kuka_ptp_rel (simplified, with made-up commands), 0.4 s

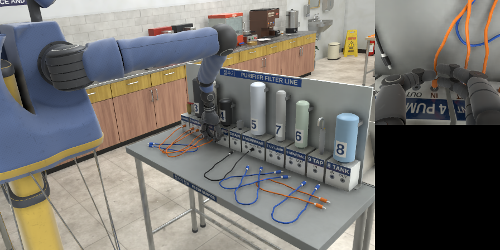R joints 94 15 -125 87 -54 1 67, 821 -20 44, 8 3 -100, -10 99 2, 0, tips 0 -14 159, 15 6 161, -15 10 160. Torso joints 856. Camera -225 -1323 788, 52 77 -36, 81 -59 -8

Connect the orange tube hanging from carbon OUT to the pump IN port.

PTP_REL {A1 0.02, A2 -0.36, A3 0.20, A4 -1.42, A5 -0.28, A6 1.12, A7 -0.76}
GRIP(0.0)
SET_thumb({thumb_x 0.0, thumb_y 1.5, thumb_z -0.5})
SET_index({index_x 0.0, index_y -1.2, index_z -0.1})
